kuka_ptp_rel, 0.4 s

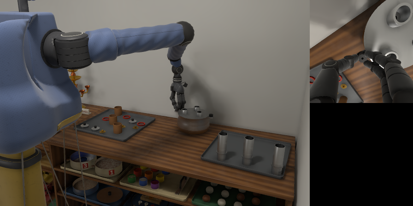R joints 96 30 -123 70 -63 14 -107, 938 -320 139, 1 0 -100, -52 -86 -1, 14, tips 0 -18 176, 15 18 177, -15 17 178. Torso joints 814. Base. Camera -838 -1066 823, 84 43 -32, 46 -89 -1

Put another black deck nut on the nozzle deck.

PTP_REL {A1 -3.63, A2 1.43, A3 7.84, A4 -1.58, A5 -4.95, A6 -4.22, A7 41.04}
GRIP(0.3)
SET_torso({t1 1.1})
